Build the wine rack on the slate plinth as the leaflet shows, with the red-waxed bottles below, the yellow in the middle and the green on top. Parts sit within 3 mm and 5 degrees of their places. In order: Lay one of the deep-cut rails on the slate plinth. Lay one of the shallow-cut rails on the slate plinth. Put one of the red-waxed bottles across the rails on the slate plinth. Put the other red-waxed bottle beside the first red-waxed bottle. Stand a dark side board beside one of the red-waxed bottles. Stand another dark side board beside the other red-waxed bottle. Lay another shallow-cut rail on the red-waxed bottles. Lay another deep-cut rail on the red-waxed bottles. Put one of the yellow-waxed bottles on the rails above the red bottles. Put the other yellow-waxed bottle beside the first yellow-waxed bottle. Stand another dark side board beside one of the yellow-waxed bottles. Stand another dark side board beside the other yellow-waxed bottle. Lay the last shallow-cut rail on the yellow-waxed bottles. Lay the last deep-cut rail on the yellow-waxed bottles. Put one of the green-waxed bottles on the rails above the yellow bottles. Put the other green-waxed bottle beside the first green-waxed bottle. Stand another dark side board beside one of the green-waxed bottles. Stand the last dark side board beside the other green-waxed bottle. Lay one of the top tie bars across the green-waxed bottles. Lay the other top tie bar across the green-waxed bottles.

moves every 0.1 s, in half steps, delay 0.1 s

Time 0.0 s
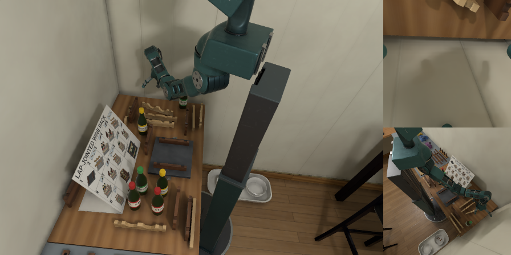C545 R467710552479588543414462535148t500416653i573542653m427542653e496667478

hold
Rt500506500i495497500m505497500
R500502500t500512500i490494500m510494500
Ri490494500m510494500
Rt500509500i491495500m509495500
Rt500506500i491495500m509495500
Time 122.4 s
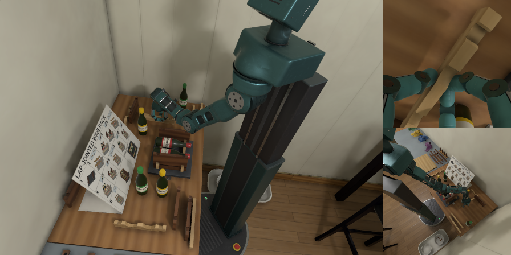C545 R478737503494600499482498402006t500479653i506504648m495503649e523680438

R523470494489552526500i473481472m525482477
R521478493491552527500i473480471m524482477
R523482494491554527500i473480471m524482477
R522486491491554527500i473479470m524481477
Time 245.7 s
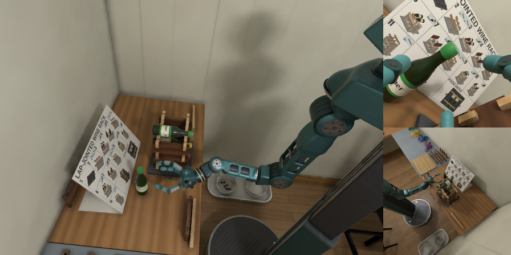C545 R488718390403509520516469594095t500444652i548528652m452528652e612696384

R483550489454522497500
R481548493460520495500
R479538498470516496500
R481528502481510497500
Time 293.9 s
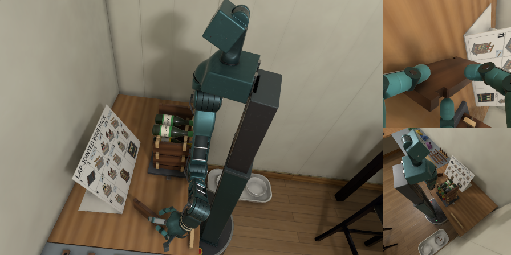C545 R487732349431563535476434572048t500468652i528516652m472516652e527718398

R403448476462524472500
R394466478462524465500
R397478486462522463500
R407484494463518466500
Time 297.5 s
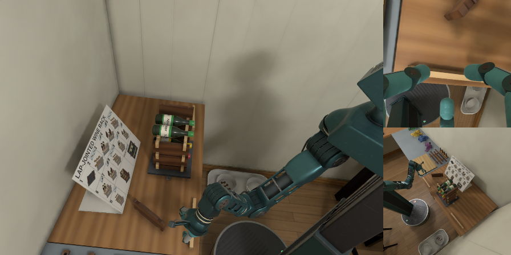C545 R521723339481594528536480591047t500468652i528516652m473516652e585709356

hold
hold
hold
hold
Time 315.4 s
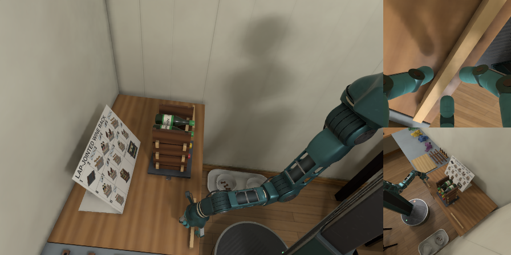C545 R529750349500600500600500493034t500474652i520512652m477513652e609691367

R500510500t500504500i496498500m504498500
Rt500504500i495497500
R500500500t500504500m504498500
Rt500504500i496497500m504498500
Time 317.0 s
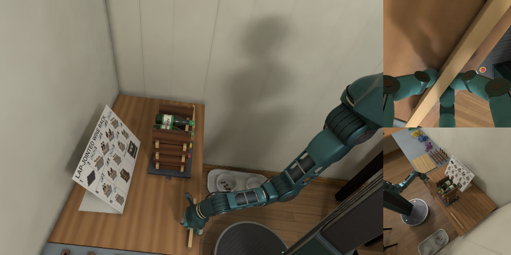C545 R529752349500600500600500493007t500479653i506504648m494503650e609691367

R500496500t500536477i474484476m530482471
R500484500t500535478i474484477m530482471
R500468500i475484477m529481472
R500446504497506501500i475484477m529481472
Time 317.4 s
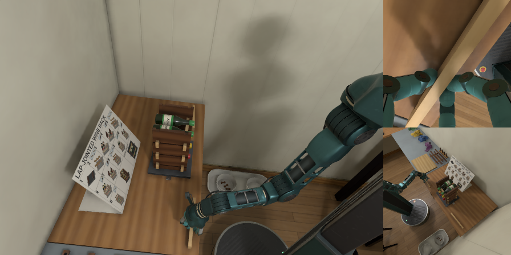C545 R529747349500600499600500492006t500479652i506503648m495503649e610691367

R498432508491516500500t500535477i475484477m529481471
R496434516480532499500i475483477m528480471
R494444521472546497500i476483477m528480471
R493454528468554497500i476483477m528480471
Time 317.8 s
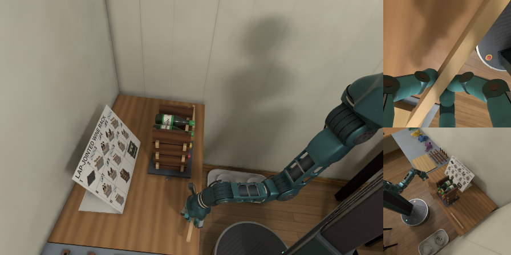C545 R528736352499599487596497472006t500479652i506503648m495503649e609691368

R494460530465558498500i476483478m528479472
R495466533465560498500i476482478m527479472
R494468530463562497500i477482478m527479472
R494470530463560497500t500535477i477482478m527479472
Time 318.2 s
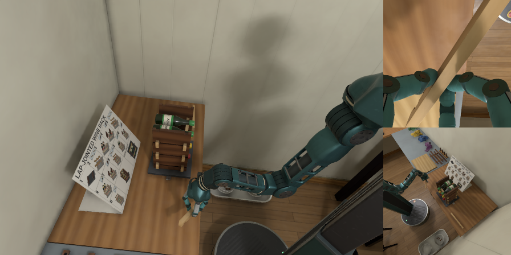C545 R526728358489593464575484436006t500479652i506503648m495503650e609691371

R493470532465560498500i477482478m527478472
R495472533465560498500t500535476i478482478m527478472
R495472531465560498500i478482478m526478472
R495472531463560497500i471484472m526478472
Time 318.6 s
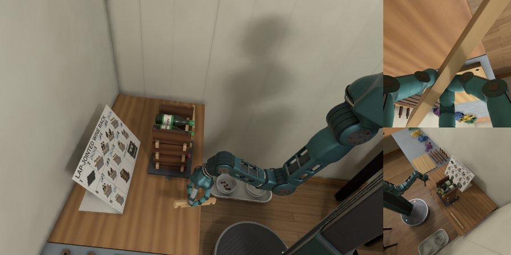C545 R524720365468579448537460416006t500479652i506503648m495503649e610692374

R494472530463560497500m526478472
R495472529463560497500m526478473
R495474529463560497500i473484474m525477474
R494474530465560498500m525477474
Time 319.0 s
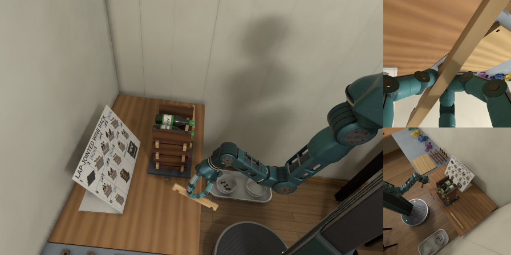C545 R523715370449567447505440420006t500479652i506503648m495503649e613692376

R494472530463560497500i473483474m525477474
R495472529463560497500i472484472m525477473
R495472529462558499500m525477473
R495472529462558499500m525477474
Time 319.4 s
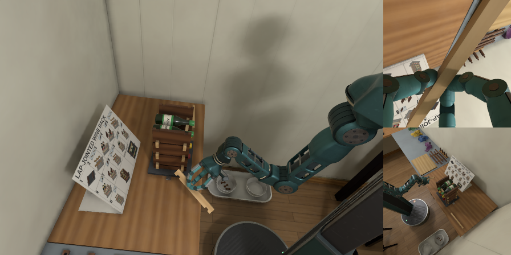C545 R521709377428555457473422444006t500479652i506503648m495503649e615692376

R494472530462560499500t500536476i473484474m524477474
R494472530462560499500t500535477i472484473m532482468
R494472530461560498500
R492470530461558498500
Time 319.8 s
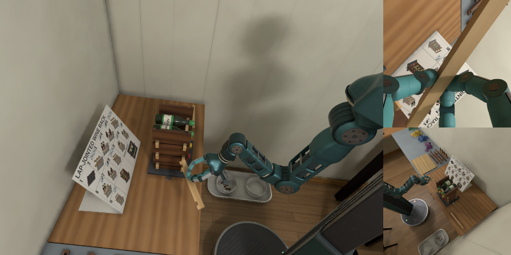C545 R519703384414547478456412483006t500479652i506503648m495503649e616693377

R492470530462558499500
R492470530462558499500
R492470530460558500500
R491470531460560500500
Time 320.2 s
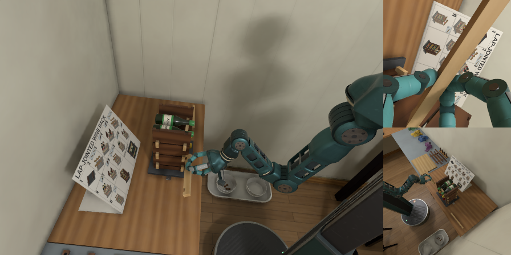C545 R517696391411545503457414527006t500479652i506503648m495503649e614692378

R493468532461560498500
R493468532461558498500
R493468532460558500500
R491468531460558500500
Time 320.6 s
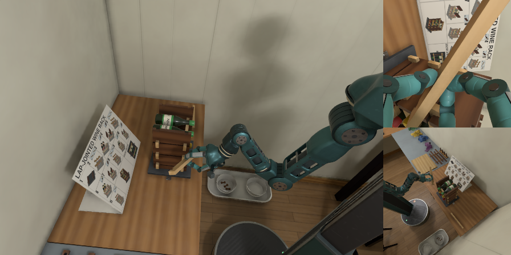C545 R516690398418550527477427565006t500479652i506503648m495503649e608691379

R493468532460558500500
R493468532460558500500
R493468532460558500500
R494468535461560498500
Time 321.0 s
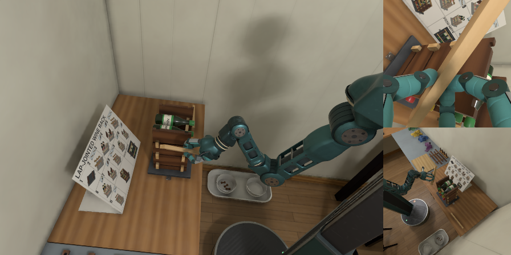C545 R514683406435562544514453587006t500479652i506503648m495503649e598687382

R494468535461560498500
R495466536459558497500
R495466538458558499500
R496468538459558497500
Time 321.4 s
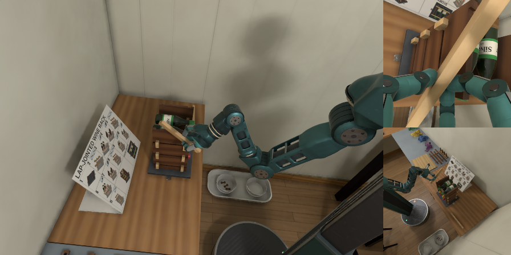C545 R514676414456577546550478584006t500479652i506503648m495503649e587681388

R498470539460558495500
R499470542460558495500
R500474545460558495500
R503480548460558495500
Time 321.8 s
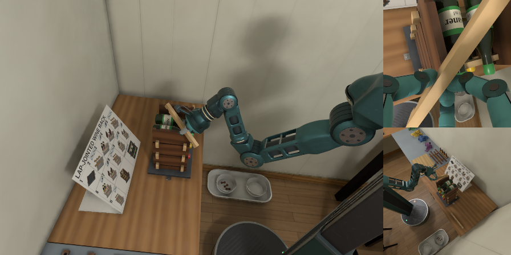C545 R514671421475589537577496563006t500479652i506503648m495503649e578672395

R506484550460558495500
R507488553461558494500
R507494553462556495500
R508504547467550495500
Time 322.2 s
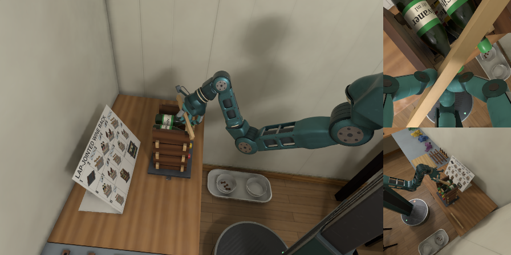C545 R516669432491598517596505526006t500479652i506503648m495503649e574664405

R507512539470544496500
R505522530477534497500
R503526521485524499500
R504520511494512499500
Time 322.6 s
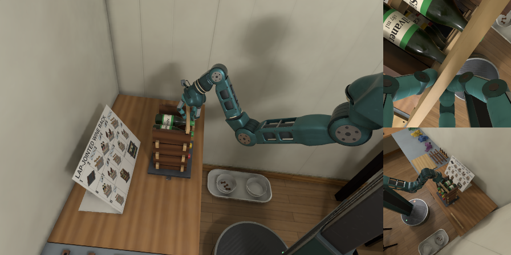C545 R517673438496600501600504499006t500479652i506503648m495503649e576663410

R501508503498504499500
R500500500
hold
hold
R500502500
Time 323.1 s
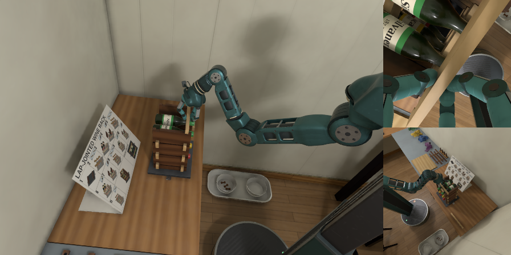C545 R517674438496600500600504497006t500479652i506503648m495503649e576663411

R500506500501502498500
R501508498500502496500
R501508498500502496500
R500508500502502496500
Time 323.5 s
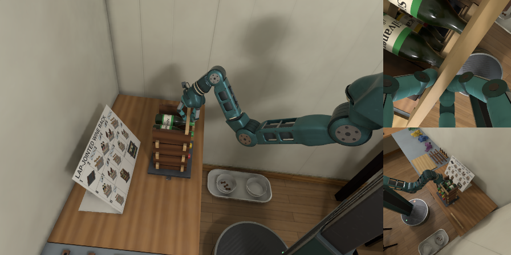C545 R517676438498600500600502496006t500479652i506503648m495503649e576663410

R500508500
R500510500
R500510500
R500510500
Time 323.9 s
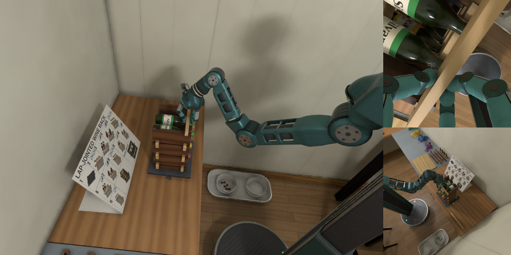C545 R517678438499600501600501496006t500479652i506503648m495503649e576664409

R500510500
R500512500
R500512500
R500510500
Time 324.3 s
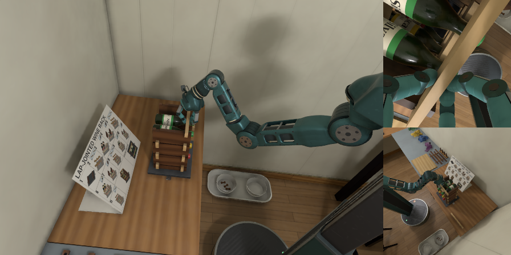C545 R517680438499600501600501496006t500479652i506503648m495503649e577665409

R500510500
hold
hold
hold
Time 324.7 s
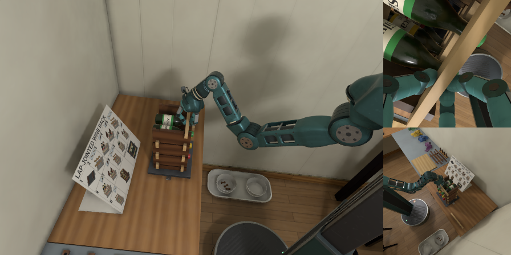C545 R517682438499600501600501495006t500479652i506503648m495503649e577666408

hold
Rt500528484i478487481m525485478
R500502500t500510496i492495495m510494494
Rt500499500i501500500m499500500
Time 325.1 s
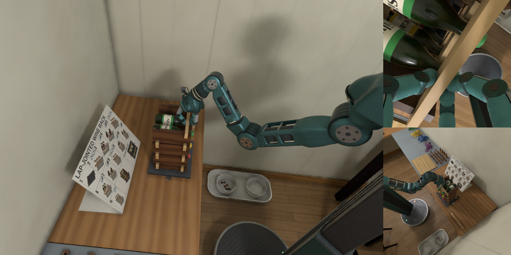C545 R517682438499600501600501495006t500478652i506503648m495503649e577666408

Rt500499500
Rt500499500i501501500m499501500
R500500500t500499500i502501500m499501500
R500484500t500495500i507504501m493504500
R504466502t500487500i518511503m480511501
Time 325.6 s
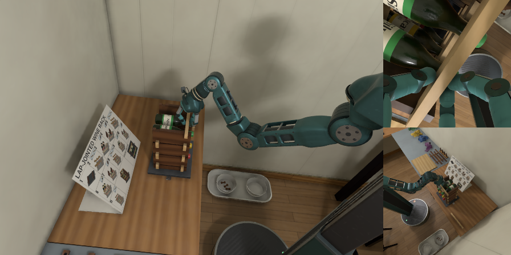C545 R517682438499600501600501496012t500475652i508505648m492504650e577666408

R517450511i519511503m480512501
R538450522499500502500t500494500i514508503m485508502
R567482540496502503500t500501500
R590522557t500504500
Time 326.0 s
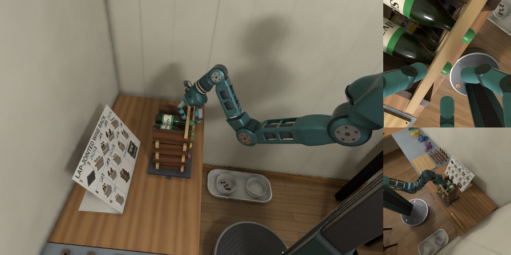C545 R522672441498600500600502496048t500464652i526515652m473515652e579664414

R596558564
R587578564
R579590562498502499500t500501500
R573594559
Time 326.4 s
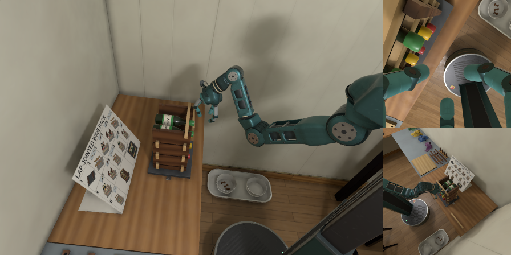C545 R543688456498600499600502494047t500468652i527516652m473516652e594673416

R570598557499502497500
R570600557499502497500
R571600556
R571598556501502498500
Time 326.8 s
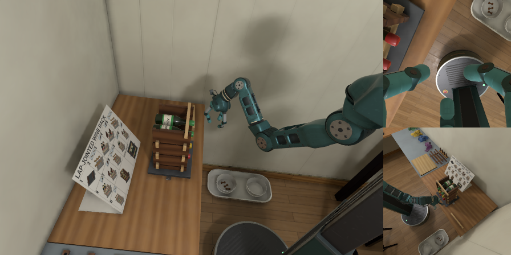C545 R558709468499600497600501493047t500468652i527516652m473516652e606678416

R569598555503504499500
R569600555503504499500
R566596551
R560586546503502499500
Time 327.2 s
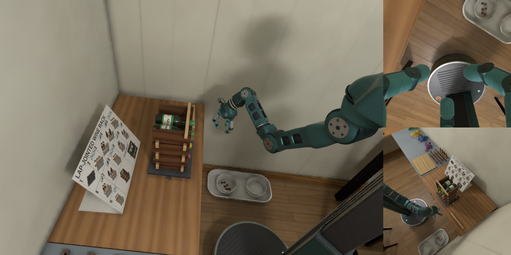C545 R571727478499600498600500491047t500468652i527516652m473516652e613679418

R546568537504504500500
R534548526
R518524513
hold
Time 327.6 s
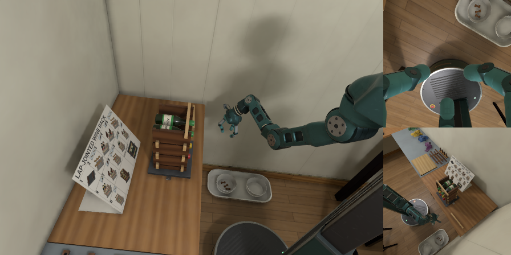C545 R580740485499600499599501489047t500468652i527516652m473516652e616678420

hold
hold
hold
hold
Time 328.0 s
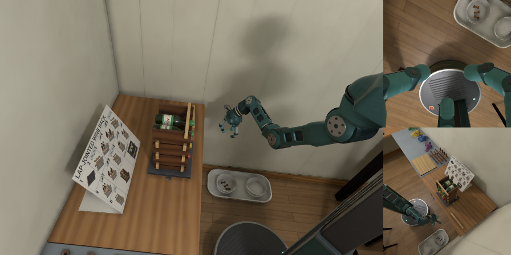C545 R580740485499600500599501489047t500468652i527516652m473516652e616678420

R500500500
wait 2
B504500501
B513500504
R497502501 B527500505
B541500502
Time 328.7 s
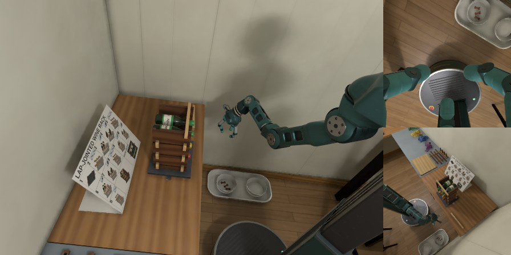C545 R575740486499600500600501492047t500468652i527516652m473516652e611678423

B552499500
B559499504
B563499507
B563499510
